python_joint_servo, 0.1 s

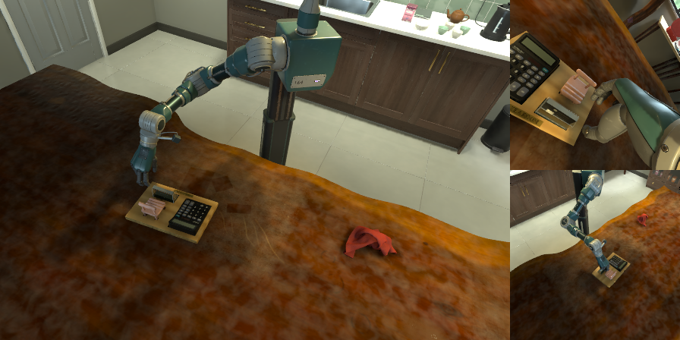R joints -43 36 56 100 51 -64 -5, 203 -618 905, -16 0 -99, 85 -52 -13, 52, tips 15 14 124, 24 80 125, 6 80 125, -10 40 66, -22 39 59. Torso joints 808. Base. Camera 1116 -487 1840, -67 21 -71, 24 97 7
arm.servo_j([-0.758, 0.620, 0.977, 1.737, 0.894, -1.118, -0.082])
arm.gripper.move(0.052)
arm.move_thumb(0.015, 0.014, 0.124)
arm.move_index(0.024, 0.080, 0.125)
arm.move_middle(0.006, 0.080, 0.125)
arm.move_ring(-0.010, 0.040, 0.066)
arm.move_little(-0.022, 0.039, 0.059)
torso.move(0.808)
base.move(0.000, 0.000, 0.000)

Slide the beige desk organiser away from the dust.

arm.servo_j([-0.850, 0.667, 1.043, 1.578, 1.140, -1.004, -0.198])
arm.move_ring(-0.010, 0.040, 0.065)
arm.move_little(-0.021, 0.039, 0.058)
